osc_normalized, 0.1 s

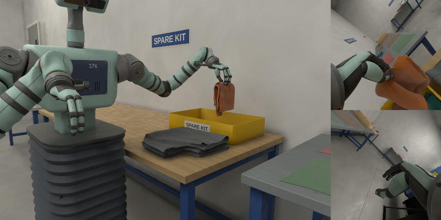R 450 -169 221, 31 -4 -95, 94 -14 31, 37, tips 13 14 104, 17 64 105, 3 64 105. L 280 618 290, 27 2 -96, -96 7 -27, 3, tips 14 -32 104, 18 -47 106, 4 -48 106. Base. Camera 972 -360 349, -75 65 -16, 66 75 0

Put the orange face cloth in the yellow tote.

[0.000, 0.000, 0.000, 0.000, 0.000, 0.000, 0.08, 0.000, 0.000, 0.000, 0.000, 0.000, 0.000, 0.000, 0.000, 0.000, -0.031, 0.062, -0.001, 0.006, 0.007, 0.008, 1.00, 0.000, 0.000, 0.000, 0.000, 0.000, 0.000, 0.000, 0.000, 0.000, 0.000, 0.000, 0.000]
